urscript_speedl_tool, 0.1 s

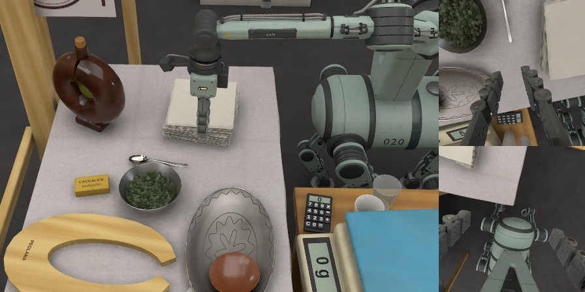R 124 812 1304, 0 100 0, 1 0 100, 116. L -21 907 936, -3 100 1, 6 0 100, 32. Camera 1814, 1 72 69, 100 -1 0

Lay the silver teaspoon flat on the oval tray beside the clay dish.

speedl(in_tool([0.000, 0.000, 0.000, 0.00, 0.00, 0.00]), a=5) # right
rq_move(0) # right
speedl(in_tool([0.174, 0.011, 0.135, 0.00, 0.02, 0.02]), a=5) # left
rq_move(218) # left
